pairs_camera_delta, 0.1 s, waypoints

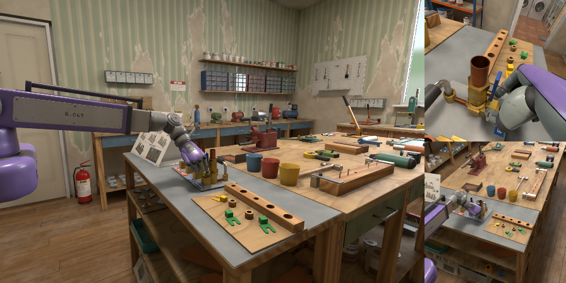R -25 118 833, 34 84 41, 46 23 -86, 0, tips 14 34 122, 16 62 122, 7 33 70, -8 28 64, -17 31 56. Base. Camera 323, 0 -98 -18

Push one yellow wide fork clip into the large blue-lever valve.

position x=+0 y=+0 z=+0 rotation rx=+0.0 ry=-0.1 rz=+0.1 thumb thumb_x=+0 thumb_y=-1 thumb_z=+0 index index_x=+0 index_y=+1 index_z=+0 middle middle_x=+0 middle_y=+0 middle_z=+0 ring ring_x=-1 ring_y=+0 ring_z=+0 little little_x=-1 little_y=+0 little_z=+0 | base forward=+0 left=+0 turn_left=+0.0
